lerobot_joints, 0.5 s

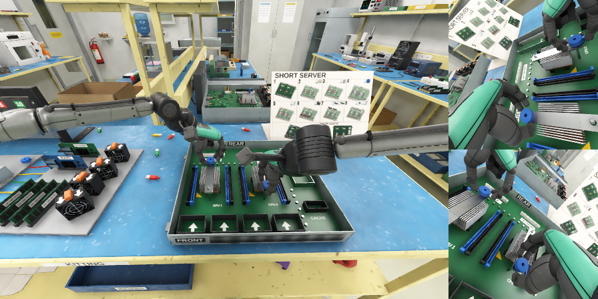R joints 132 48 -126 130 61 -62 88, 460 -114 82, -1 1 -100, 100 4 -1, 32, tips 15 23 125, 24 71 126, 6 71 125, -10 40 62, -22 40 55. L joints 107 39 -102 93 99 -46 -6, 562 44 83, 1 1 -100, -54 84 0, 30, tips 16 -23 124, 24 -68 125, 7 -68 125, -10 -41 56, -22 -41 51. Torso joints 221. Base. Camera 158 1 434, 79 0 -61, 0 -100 0
{"right_j1.pos": 131.8, "right_j2.pos": 48.1, "right_j3.pos": -125.7, "right_j4.pos": 130.3, "right_j5.pos": 61.2, "right_j6.pos": -61.7, "right_j7.pos": 88.5, "right_grip.pos": 34, "right_thumb_x.pos": 15.2, "right_thumb_y.pos": 23.3, "right_thumb_z.pos": 124.7, "right_index_x.pos": 23.8, "right_index_y.pos": 70.7, "right_index_z.pos": 125.5, "right_middle_x.pos": 6.1, "right_middle_y.pos": 70.6, "right_middle_z.pos": 125.1, "right_ring_x.pos": -9.9, "right_ring_y.pos": 40.2, "right_ring_z.pos": 61.9, "right_little_x.pos": -21.7, "right_little_y.pos": 40.3, "right_little_z.pos": 55.2, "left_j1.pos": 107.2, "left_j2.pos": 38.5, "left_j3.pos": -102.3, "left_j4.pos": 92.7, "left_j5.pos": 99.3, "left_j6.pos": -46.1, "left_j7.pos": -6.1, "left_grip.pos": 31, "left_thumb_x.pos": 16.3, "left_thumb_y.pos": -23.4, "left_thumb_z.pos": 123.7, "left_index_x.pos": 23.9, "left_index_y.pos": -68.0, "left_index_z.pos": 124.9, "left_middle_x.pos": 6.6, "left_middle_y.pos": -67.9, "left_middle_z.pos": 124.9, "left_ring_x.pos": -10.2, "left_ring_y.pos": -41.4, "left_ring_z.pos": 56.5, "left_little_x.pos": -22.0, "left_little_y.pos": -41.4, "left_little_z.pos": 51.3, "t1.pos": 221.0, "forward.pos": 0.0, "left.pos": 0.0, "turn_left.pos": 0.0}

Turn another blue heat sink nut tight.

{"right_j1.pos": 129.7, "right_j2.pos": 58.5, "right_j3.pos": -125.7, "right_j4.pos": 122.9, "right_j5.pos": 88.8, "right_j6.pos": -37.6, "right_j7.pos": 17.1, "right_grip.pos": 32, "right_thumb_x.pos": 15.3, "right_thumb_y.pos": 24.4, "right_thumb_z.pos": 124.5, "right_index_x.pos": 23.8, "right_index_y.pos": 70.0, "right_index_z.pos": 125.3, "right_middle_x.pos": 6.1, "right_middle_y.pos": 69.7, "right_middle_z.pos": 124.9, "right_ring_x.pos": -9.9, "right_ring_y.pos": 40.3, "right_ring_z.pos": 65.6, "right_little_x.pos": -21.4, "right_little_y.pos": 39.7, "right_little_z.pos": 58.9, "left_j1.pos": 113.0, "left_j2.pos": 34.5, "left_j3.pos": -107.5, "left_j4.pos": 103.3, "left_j5.pos": 65.0, "left_j6.pos": -59.4, "left_j7.pos": 66.3, "left_grip.pos": 32, "left_thumb_x.pos": 15.3, "left_thumb_y.pos": -23.4, "left_thumb_z.pos": 123.7, "left_index_x.pos": 23.9, "left_index_y.pos": -69.2, "left_index_z.pos": 124.9, "left_middle_x.pos": 6.6, "left_middle_y.pos": -69.5, "left_middle_z.pos": 124.9, "left_ring_x.pos": -10.1, "left_ring_y.pos": -40.1, "left_ring_z.pos": 63.4, "left_little_x.pos": -21.9, "left_little_y.pos": -40.1, "left_little_z.pos": 57.8, "t1.pos": 220.1, "forward.pos": 0.0, "left.pos": 0.0, "turn_left.pos": 0.0}
